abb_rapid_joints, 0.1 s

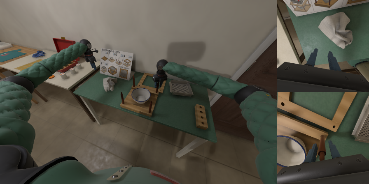R joints 73 33 -81 98 75 -91 40, 791 -70 120, 0 0 -100, 39 -92 0, 38. L joints 69 56 -62 77 76 -97 -18, 880 566 202, 0 0 -100, -58 -81 0, 35. Torso joints 680. Base. Camera 145 16 681, 69 10 -71, 15 -99 0
T_ROB_R: MoveAbsJ [72.9,32.8,-81.3,97.5,75.5,-90.7,40.3], vmax, fine, tool0;
T_ROB_R: g_MoveTo 37.7;
T_ROB_L: MoveAbsJ [69.0,56.1,-62.2,76.8,75.9,-96.6,-18.4], vmax, fine, tool0;
T_ROB_L: g_MoveTo 34.9;
Set_torso [680.2];
Set_base [0.0,0.0,0.0];

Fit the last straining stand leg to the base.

T_ROB_R: MoveAbsJ [72.9,32.7,-81.3,97.4,75.6,-90.8,40.3], vmax, fine, tool0;
T_ROB_R: g_MoveTo 45.0;
